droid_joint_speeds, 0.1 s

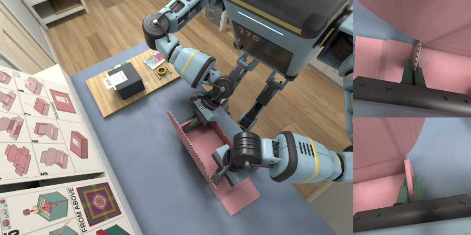R joints 113 5 -104 105 38 -98 117, 513 14 31, 69 -16 -70, -23 -97 -1, 10. L joints 97 45 -72 102 65 -83 40, 562 218 17, 25 -6 -97, -25 -97 0, 2. Torso joints 365. Camera 724 238 687, -28 -38 -88, -73 68 -6

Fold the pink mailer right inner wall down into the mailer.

[0.00, 0.00, 0.00, 0.00, 0.00, 0.00, 0.00, 0.92, 0.00, 0.00, 0.00, 0.00, 0.00, 0.00, 0.00, 1.00, 0.000]
